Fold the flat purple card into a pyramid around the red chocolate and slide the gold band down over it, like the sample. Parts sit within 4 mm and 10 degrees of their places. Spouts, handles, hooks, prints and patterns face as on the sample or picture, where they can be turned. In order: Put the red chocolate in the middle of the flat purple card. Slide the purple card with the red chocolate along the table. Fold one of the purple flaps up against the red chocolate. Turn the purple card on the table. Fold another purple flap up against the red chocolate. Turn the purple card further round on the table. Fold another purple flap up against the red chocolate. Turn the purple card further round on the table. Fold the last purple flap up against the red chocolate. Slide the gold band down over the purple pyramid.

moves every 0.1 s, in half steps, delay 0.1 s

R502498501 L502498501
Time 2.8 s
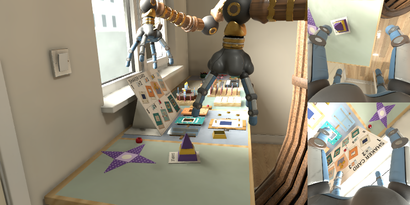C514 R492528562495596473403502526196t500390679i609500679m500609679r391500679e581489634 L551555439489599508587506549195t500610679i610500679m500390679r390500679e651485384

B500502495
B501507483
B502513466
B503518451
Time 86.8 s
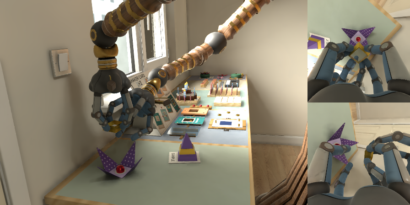C514 R468573457453547425422438509074t500453678i546499679m499547678r456500678e577511576 L463565448500600500447501415053t500536678i536501678m500464678r464501678e540457388

Lt500510501i510499501m500490501r490499501
hold
Li504500500
Lt500501500i502500500m500498500r498500500
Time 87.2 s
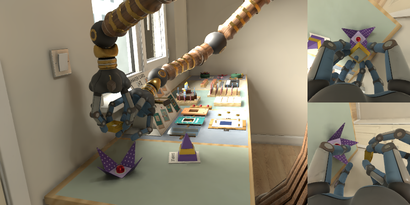C514 R468573457453547425422438509074t500453678i546499679m499547678r456500678e577511576 L463565448500600501447501415072t500546679i546500679m500454679r454500679e540457388

hold
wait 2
L504504502
L504514502
L504528502
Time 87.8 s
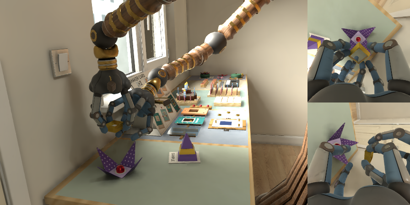C514 R468573457453547425422438509074t500453678i546499679m499547678r456500678e577511576 L463566448500600501447501415074t500547679i547500679m500453679r453500679e540457388

L502540501
L504544502e492528521
L502542501e492524521
R506496505 L503534504t500506500i506500500m500494500r494500500
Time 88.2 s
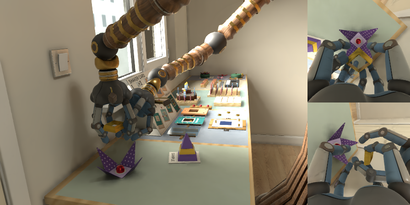C514 R468573457453547425422438509074t500453678i546499679m499547678r456500678e577511576 L463575448501600501447501415074t500547679i547500679m500453679r453500679e540462390

R509498509 L504524502t500512500i511500500m500489500r489500500
R512502512e500500504 L504516502t500516500i516500500m500484500r484500500
R515506514e504502506 L504512502t500517500i517500500m500482500r483500500
R515508516e505506507 L504510502t500517500i518500500m500482500r482500500
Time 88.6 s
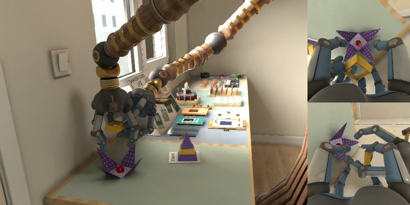C514 R469574459453547425422438509074t500453678i546499679m499547678r456500678e578512578 L463581448500600501447501416101t500561679i560500679m500440679r440500679e540465392

R512508517e506506505 L502508501t500517500i518500500m500482500r482500500
R511506514 L502506501t500517500i518500500m500482500r482500500
R511504510 L502504501t500517500i518500500m500482500r482500500
R508502506 L504502502t500518500i518500500m500482500r482500500
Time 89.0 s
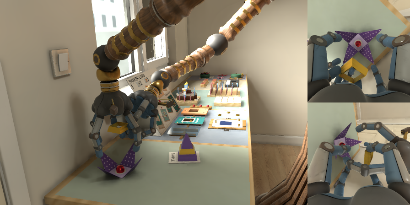C514 R471577462453547425422438509074t500453678i546499679m499547678r456500678e580514580 L463583448500600501447501415146t500584679i582500680m500417679r418500679e540467393

Lt500516499i518500499m500482499r482500499
R505496503 Lt500516499i518500499m500482499r482500499
Lt500509501r487500500
Lt500506500i507500500
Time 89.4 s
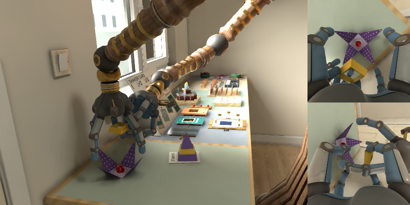C514 R472577462453547425422438509074t500453678i546499679m499547678r456500678e581514581 L463583448500600501447501415192t500606679i606500679m500394679r394500679e540467393

Lt500504500i503500500m500497500r497500500
Lt500511495i508500496m500491497r492500496
Lt500518489i518500490m500482491r482500490
Lt500522484i524500486m500477486r476500486
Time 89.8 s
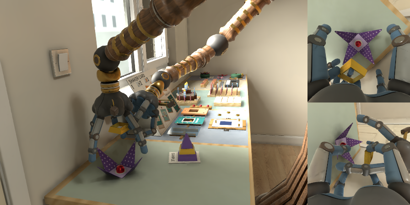C514 R472577462453547425422438509074t500453678i546499679m499547678r456500678e581514581 L463583449500600500447501415195t500616676i614500677m500385677r385500677e540467393

Lt500518485i521500487m500480487r480500487
Lm500488491r488500491
hold
hold
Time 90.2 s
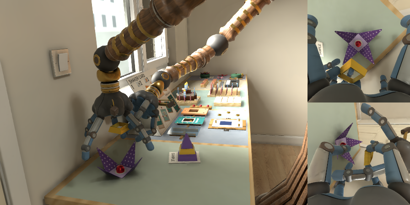C514 R472577462453547425422438509074t500453678i546499679m499547678r456500678e581514581 L463583449500600500447501415195t500637660i637500663m500363663r363500663e540467393

hold
R505506503 L504504500
R506514501t500502499i495501498m501495499r503500499 L506512501
R506522501t500503499r504500498 L506522501
R504524502t500504499i493501498m502493498r505500498 L504528502
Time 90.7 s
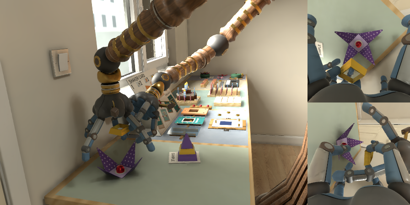C514 R472579462454547425422438509074t500454678i546499678m498547678r457500678e581515580 L464585448500600500447501415195t500637659i638500662m500362662r362500662e540468393

R504526502r504500499 L503530504
R504526502 L503528504
R505520503r501500500 L502522501
R506512501m502495499 L504516502
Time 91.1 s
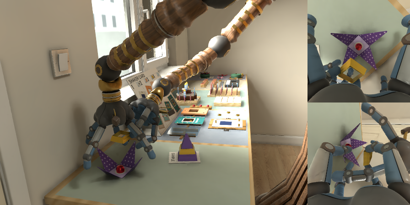C514 R472585462453547425422438509068t500457677i543497678m498545678r462500676e582516576 L464592448500600501447501415195t500637659i638500662m500362662r362500662e540473395

R504504502
hold
hold
L502498501t500496504i497500501m500503502r504500502
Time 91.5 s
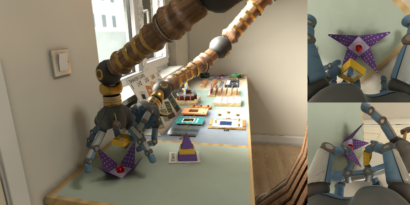C514 R472587462453547425422438509067t500458677i543497678m497544678r462500676e583517575 L464594449500600501447501415195t500637659i638500662m500362662r362500662e540474396

Lt500493505i494500502m500506503r506500503
Lt500494505r506500503
Lt500496503i495500502m500505502r506500503
Lt500497502i496500502m500504502
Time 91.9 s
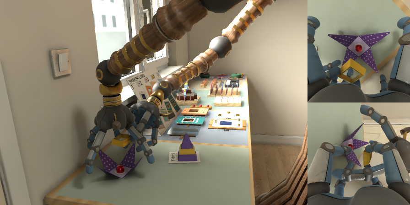C514 R472587462453547425422438509067t500458677i543497678m497544678r462500676e583517575 L464594449500600501447501415195t500631664i632500664m500368665r368500665e540474396

Lt500499500i496500502m500503502r503500502
Lt500499501i498500501m500501501r501500501
Li497500502m500504502r504500502
Lm500502502r502500502
L502500501t500496503i495500504m500506504r506500504e492500512
L502504501t500493506i493500506m500507506r507500506
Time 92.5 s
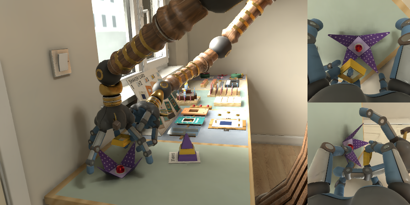C514 R472587462453547425422438509067t500458677i543497678m497544678r462500676e583517575 L464594449500600501447501415195t500628666i627500668m500373668r373500668e540474396

L504500502t500488508i489500508m500512508r512500508
L504492502t500489508i487500508m500513508r513500508
L503488499t500490506i486500506m500514506r514500506
R503496499 L504488500t500492504i487500503m500513503r513500503
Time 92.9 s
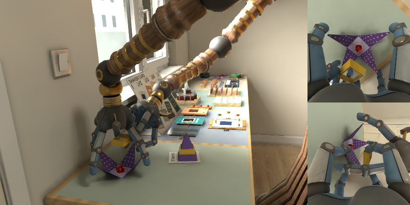C514 R472587462453547425422438509067t500458677i543497678m497544678r462500676e583517575 L464594449500600500447500415195t500616676i614500676m500386677r386500677e540474396

R501496498 L504490502t500492502i490500501m500511501r511500501
R500496496 L502490501t500493501i490500501m500511500r511500500
L502490501t500494500i488500500m500512500r512500500
R502494496 L504490502t500494500i487500500m500512500r512500500
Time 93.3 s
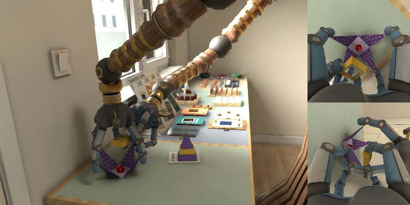C514 R471588461453547425422438509067t500458677i543497678m497544678r462500676e582516573 L464592448500600500447500415183t500605679i600500679m500402679r402500679e540473396

R501494498 L503490504t500490500i488500500m500512500r512500500
R501496498 L503490504t500490500i487500500m500512500r512500500
R501496498 L504490502t500490500i487500500m500512500r512500500
R502496496 L502492501t500491500i488500500m500512500r512500500
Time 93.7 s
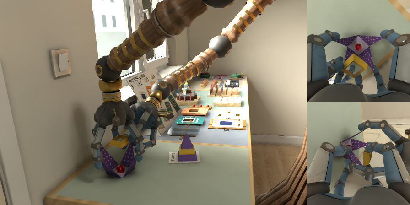C514 R471587460453547425422438509067t500458677i543497678m497544678r462500676e582516572 L464591449500600500447500415156t500593679i583500679m500417679r418500679e540472395

R503496495 L502492501t500490500i487500500m500512500r512500500
R502496496 Lt500490500i488500500m500512500r512500500
R501496498 Lt500489500i488500500m500512500r512500500
R501496498 L502498501t500489500i488500500m500512500r512500500
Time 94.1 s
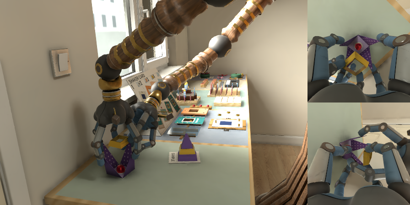C514 R470587459453547425422438509067t500458677i543497678m497544678r462500676e581515570 L464590448500600501447501415129t500581679i568500679m500432679r432500679e540471395

R502496496 L502502501t500490500i488500500m500512500r512500500
R502496496 L504504502t500489500i488500500m500512500r512500500
R502496496 L504506502t500488500i488500500m500512500r512500500
R501496498 L504508502t500488500i488500500m500512500r512500500
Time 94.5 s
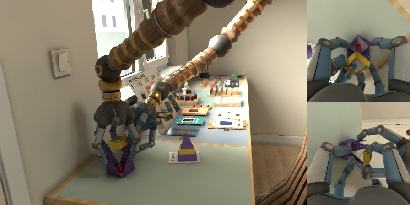C514 R469588458453547425422438509067t500458677i543497678m497544678r462500676e581515569 L464591448500600501447501415101t500567679i554500679m500446679r446500679e540472395

R501496498 L504510502t500488500i488500500m500512500r512500500
R501494498 L502508501t500488500i488500500m500512500r512500500
R503494499 L502506501t500487500i488500500m500512500r513500500
R503496499 L502504501t500487500i488500500m500513500r513500500
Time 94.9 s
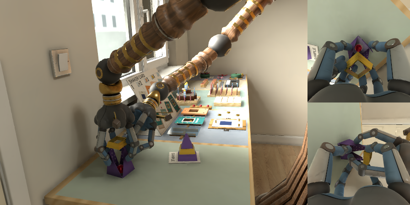C514 R469587457453547425422438509067t500458677i543497678m497544678r462500676e580515567 L464593448500600501447501416071t500551679i539500679m500460679r461500679e540473396

R503496499 Lt500487500i488500500m500512500r512500500
Lt500487500i494500500m500506500r506500500
Lt500487499i495500499m500505499r504500499
Lt500499499m500504498r504500498
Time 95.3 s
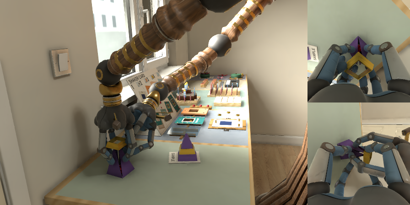C514 R469588457453547425422438509067t500458677i543497678m497544678r462500676e580514567 L464594448500600501447501415043t500534679i528500679m500472680r472500680e540474396

Lt500500498i493500497m500508496r508500496
Li493500496
Lt500497498i493500497m500507497r507500497
Lt500497499r506499498
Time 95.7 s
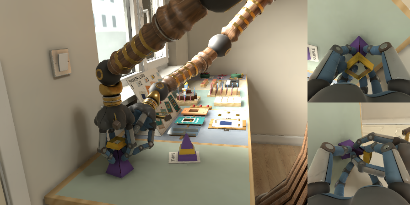C514 R468587457453547425422438509067t500458677i543497678m497544678r462500676e580514567 L464594448500600500447501415035t500532677i524501677m500477677r477501677e540474396

R505494503 Lm500505499
Lt500499500
hold
hold
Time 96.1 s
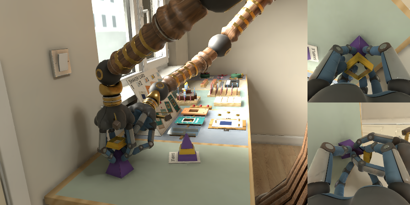C514 R469587457453547425422438509067t500458677i543497678m497544678r462500676e580514567 L464594448500600500447501415032t500530677i524501677m500478677r478501677e540474396

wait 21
R505500503
R505508503
R504514502
R504514502
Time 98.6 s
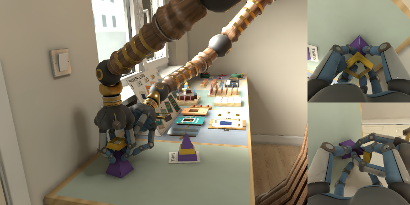C514 R469588457453547425422438509067t500458677i543497678m497544678r462500676e581515566 L464594448500600500447501415032t500530677i524501677m500478677r478501677e540474396

R506512501
R505512503
hold
R504500502 Lr505499498
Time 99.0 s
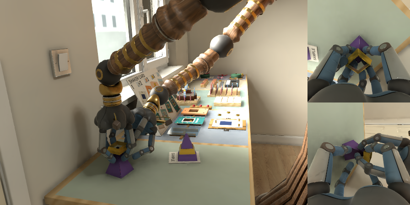C514 R469592457453547425422438509067t500458677i543497678m497544678r462500676e581515562 L464594448500600500447501415032t500530677i524501677m500478677r478501677e540474396

Lt500503500i501499499m500498499r499499499
Lt500509502i511499501m500487501r488499501
Lt500512502i518499501m500480501r481499501
Li517499502m500482502r482500502
